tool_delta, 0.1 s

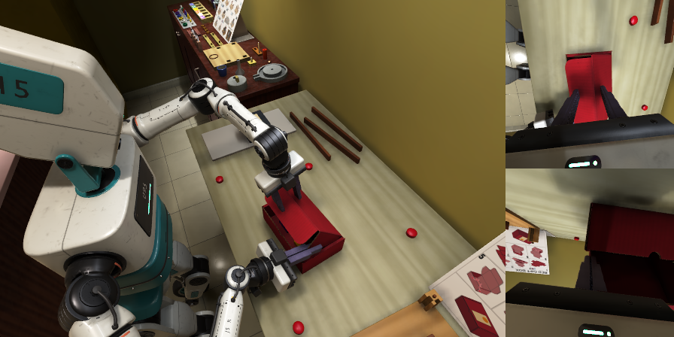R 103 768 373, 85 28 45, -46 -1 89, 2. L 36 683 484, 16 98 8, 83 -18 52, 52. Base. Camera 874, -8 74 67, 99 11 0

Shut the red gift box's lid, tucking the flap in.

R499500500501501500502 L499512519497501503489
